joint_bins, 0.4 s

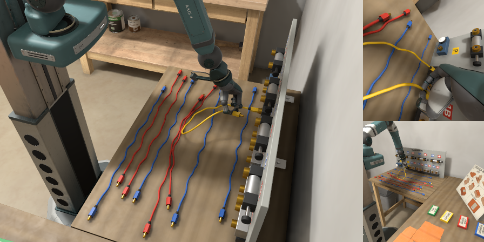R joints -9 59 99 -9 -60, 627 72 104, 24 -49 -84, 53 79 -31, 0, tips 16 35 107, 19 52 108, 7 45 62. Torso joints 862. Base. Camera 694 -741 874, -21 67 -71, 95 30 0

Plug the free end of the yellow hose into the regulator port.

97 138 96 166 110 0 128 133 124 129 124 124 128 128 128 128 128 128 128
